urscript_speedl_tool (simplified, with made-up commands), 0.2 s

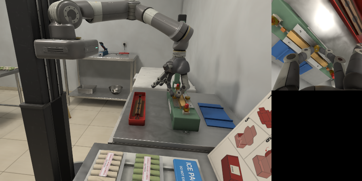R 202 267 784, 0 100 0, -63 0 78, 14, tips 0 -20 176, 30 123 158, 0 18 179, -30 124 157. Base. Camera 366, 1 32 95, 100 -3 0

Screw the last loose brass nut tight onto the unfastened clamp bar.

speedl(in_tool([-0.001, -0.003, -0.058, -0.13, 0.01, 0.17]), a=5)
rq_move(230)
set_thumb([0.000, -0.013, 0.000])
set_index([0.000, 0.000, 0.000])
set_middle([0.000, 0.012, 0.000])
set_ring([0.000, 0.000, 0.000])
set_base([0.000, 0.000, 0.00])
